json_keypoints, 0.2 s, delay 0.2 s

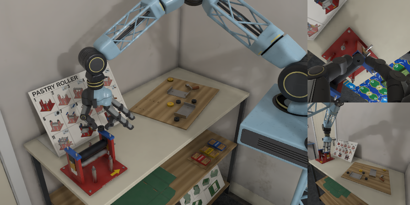R 677 378 1019, 0 -1 -100, -79 -62 1, 27, tips 0 -27 176, 30 124 157, 0 24 178, -30 121 160. Camera -66 1014 1707, 51 -68 -52, -80 -60 -1
{"arm": {"points": [677.4, 378.8, 1139.1, 695.7, 392.6, 1018.9, 658.6, 363.5, 1019.2], "thumb": [0.0, -26.5, 175.6], "index": [30.3, 124.3, 157.0], "middle": [0.0, 23.9, 178.0], "ring": [-30.3, 121.2, 160.2]}}

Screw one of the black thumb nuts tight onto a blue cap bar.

{"arm": {"points": [677.2, 378.8, 1138.6, 687.6, 386.9, 1018.5, 666.2, 369.0, 1018.7], "thumb": [0.0, -13.4, 171.3], "index": [30.3, 118.3, 162.0], "middle": [0.0, 3.8, 170.9], "ring": [-30.3, 120.1, 161.1]}}
